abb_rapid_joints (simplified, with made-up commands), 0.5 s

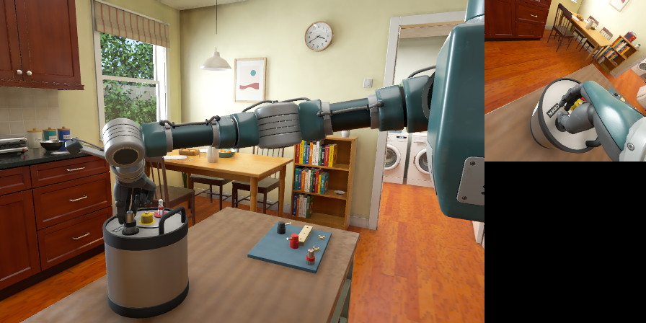R joints 79 -5 -86 46 41 -94 117, 699 47 1039, 13 7 -99, 47 -88 0, 10, tips 20 38 122, 25 64 126, 7 62 125, -10 40 61, -21 40 55. Torso joints 827. Base. Camera 147 521 1310, 46 -87 -19, -88 -47 2
MoveAbsJ [78.5,-4.7,-86.1,46.3,41.3,-93.7,116.6], v10, fine, tool0;
g_MoveTo 9.9;
Set_thumb [19.6,38.3,121.7];
Set_index [24.6,64.0,125.7];
Set_middle [7.2,62.3,124.6];
Set_ring [-10.1,40.0,61.2];
Set_little [-21.5,39.9,55.3];
Set_torso [826.6];
Set_base [0.0,0.0,0.0];

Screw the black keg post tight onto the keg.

MoveAbsJ [78.4,-4.7,-86.2,46.4,41.4,-93.6,116.5], v10, fine, tool0;
g_MoveTo 40.6;
Set_thumb [9.3,12.5,124.3];
Set_index [24.2,68.6,125.0];
Set_middle [6.2,68.3,125.6];
Set_ring [-10.0,40.2,65.4];
Set_little [-21.5,38.9,59.3];
Set_base [0.0,-0.1,0.0];
